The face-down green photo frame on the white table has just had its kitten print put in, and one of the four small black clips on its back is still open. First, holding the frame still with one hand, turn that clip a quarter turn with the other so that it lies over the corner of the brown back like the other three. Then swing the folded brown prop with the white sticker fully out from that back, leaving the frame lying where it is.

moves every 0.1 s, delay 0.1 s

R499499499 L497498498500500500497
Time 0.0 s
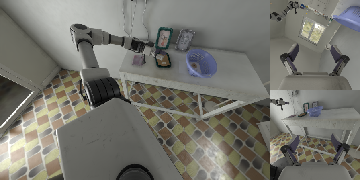C560 R672628232480507598597512519096e631566176 L548596369588507453542536583096e429567372

L498501502504502502500
L502506507510505504500
L506510511515508507495
L512514515521512509500
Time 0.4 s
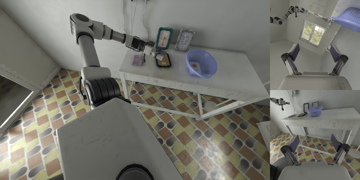C560 R673628232480507598597512519096e631566176 L549599372585515449545529584088e439550374

L516519520528517513496
R499499499 L518524524534520515500
L518526524536521517495
L516526524537521517500
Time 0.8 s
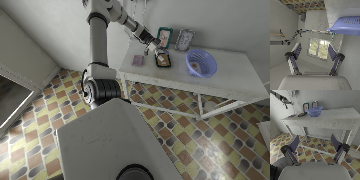C560 R672629232480507598597512519096e630566176 L555607380566550444561506579078e468531374

L514526524537521517496
L512526523537521517500
L511525522537520517495
L511525522538520517500
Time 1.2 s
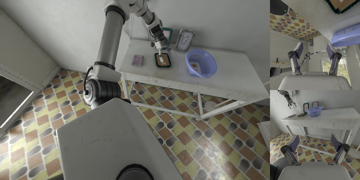C560 R672628232480507598597512519096e630565176 L560617389539584461581489557068e491525368

R499499499 L510525521538521516496
L509525520537521516500
L507524519537521516500
L506524517538520516500
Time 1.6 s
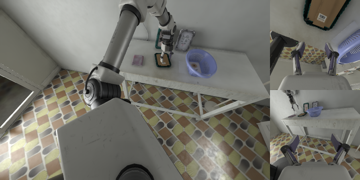C560 R672628232480507598597512519096e630565176 L564627396513599497596488527064e509523360

L505523515538521516500
L506523512531517513500
L507524510520512508500
L504519507510505503500
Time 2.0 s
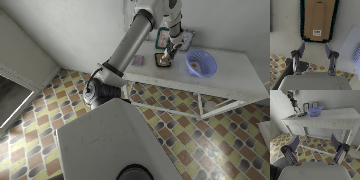C560 R672629232480507598597512519096e630565177 L567636401500594534600499502064e523526353

L501511505
hold
L498499500501500499500
hold
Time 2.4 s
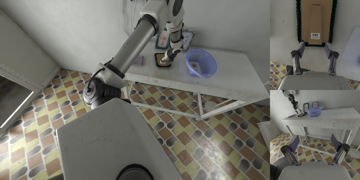C560 R672628232480507598597512519096e630565176 L568639402500593537600500501064e525528352

hold
L498499500500500500500
hold
hold
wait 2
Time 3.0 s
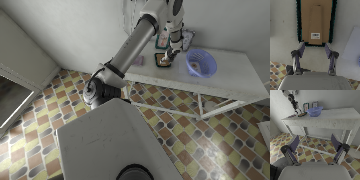C560 R672628232480507598597512519096e630565176 L567639402500593537600500500064e525528352

L498499500
L497499500
hold
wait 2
L498513501
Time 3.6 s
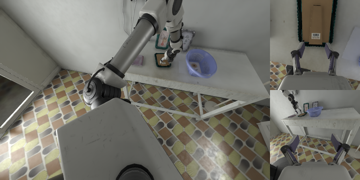C560 R672628232480507598597512519096e630565176 L567639402500593537600500500064e525528352

L498525502
L498528502
L499518501
L498508500
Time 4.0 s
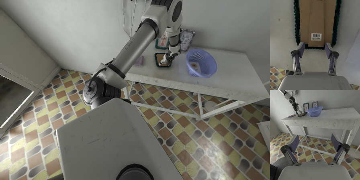C560 R672629232480507598597512519096e630565176 L567647403500593537600500501064e527534354

L498502499501500500487
hold
L498499499500500500500
hold
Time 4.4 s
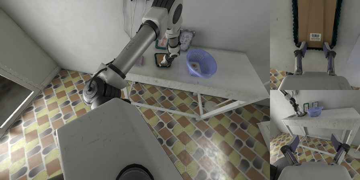C560 R672628232480507598597512519096e630565176 L567648403500593538600500500053e528535354

L498499500
hold
L498499499
L494499493500501500500
L489499487500503500500
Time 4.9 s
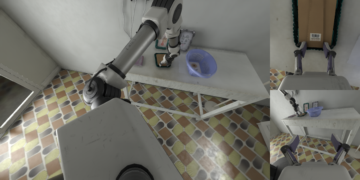C560 R672629232480507598597512519096e630565176 L567648403500593537600500500053e527534354

L482499478500505500500
L478499472500506500500
L474500467500506500500
L474500466500506500500
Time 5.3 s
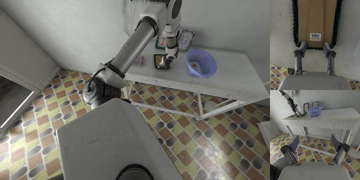C560 R672628232480507598597512519096e630565176 L561648395502593538600500494053e524528353

L474500466500506500500
L474500466499507500500
L473500467499507500500
L473500467499507500500
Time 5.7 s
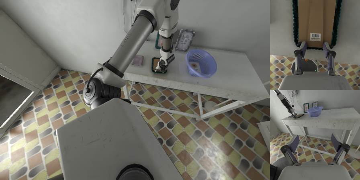C560 R672629232480507598597512519096e630566176 L552647382506593537599500485053e520523352

L474501467500506500500
L475501468500506500500
L480501474499505500500
L485500481499504500509
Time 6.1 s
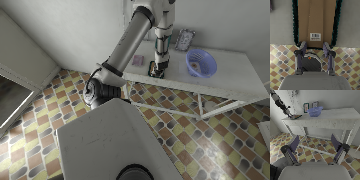C560 R672628232480507598597512519096e630566176 L543648370509592537597500477053e519521352

L492500490
L496501496
hold
L498500500
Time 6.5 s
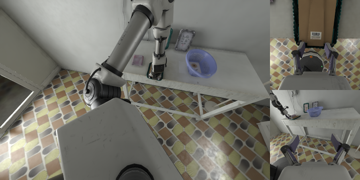C560 R672628232480507598597512519096e630566177 L540648367510593536597500474062e519521352

L498494500
L498489499501501501500
L497487493506505506500
L494490486513510512497
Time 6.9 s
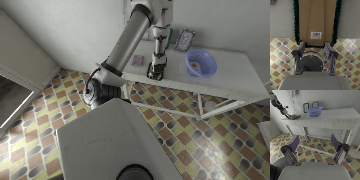C560 R672628232480507598597512519096e630566176 L540645367509592537596501473062e519518350

L493494482522516519500
L493498482529520525495
L495501483532523528500
L495504485533524529500
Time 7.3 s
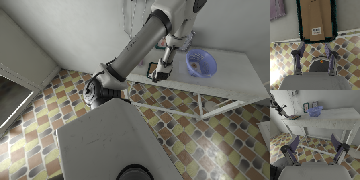C560 R672629232480507598597512519096e630566177 L538643361498579561585534459062e545524322

L494507487533524529500
L494509490532524528496
L496512494532524528500
L498513496533524528500
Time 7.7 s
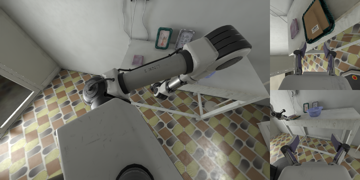C560 R672629232480507598597512519096e630565177 L536646357498546589551577461053e561550302

L500514499534524529500
L501513502533524528496
L501512509526519522500
L501510514518513515500
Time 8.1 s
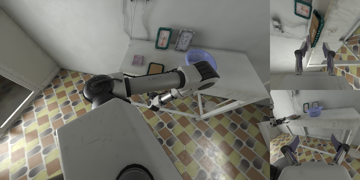C560 R672629232480507598597512519096e630565177 L537651356517510598510599488049e561578312

L500506513510507507500
hold
hold
L499499501
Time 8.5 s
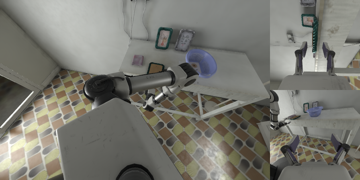C560 R672628232480507598597512519096e630566176 L538653359525500597500600500049e558584320

hold
hold
hold
L499500502
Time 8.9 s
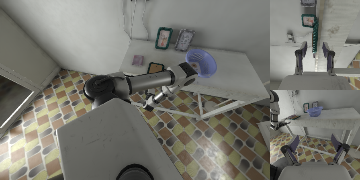C560 R672629232480507598597512519096e630566177 L538653359525500597500600500049e558584320

hold
hold
L499500501
hold
hold
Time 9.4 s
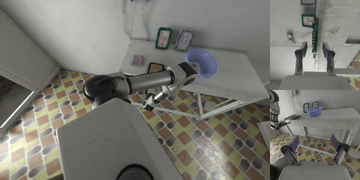C560 R672629232480507598597512519096e630566177 L538653360525500597500600500049e558584321

L500500511500501500500
L502500520500501500490
L503499524
L503500519500501500486
